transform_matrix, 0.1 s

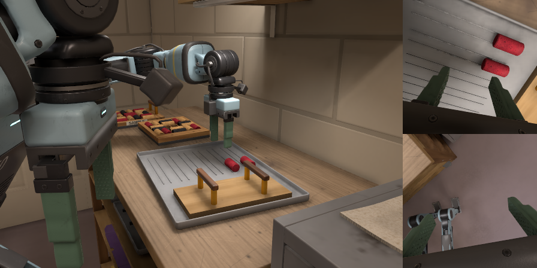R 402 -364 191, 0 0 -100, 0 -100 0, 110. L 582 217 75, 0 -1 -100, 45 -89 0, 60. Base. Camera 510 -666 369, 2 95 -30, 100 -3 -2
right matrix: 1.000 -0.001 -0.001 0.402 -0.001 -1.000 -0.001 -0.364 -0.001 0.001 -1.000 0.191; gripper: 0.110
left matrix: 0.895 0.447 -0.004 0.582 0.447 -0.895 -0.008 0.217 -0.007 0.005 -1.000 0.075; gripper: 0.060
base: 0.000 0.000 0.000

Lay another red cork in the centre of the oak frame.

right matrix: 1.000 -0.001 0.001 0.403 -0.001 -1.000 0.000 -0.364 0.001 0.000 -1.000 0.192
left matrix: 0.936 0.351 0.002 0.602 0.351 -0.936 -0.003 0.190 0.001 0.003 -1.000 0.074
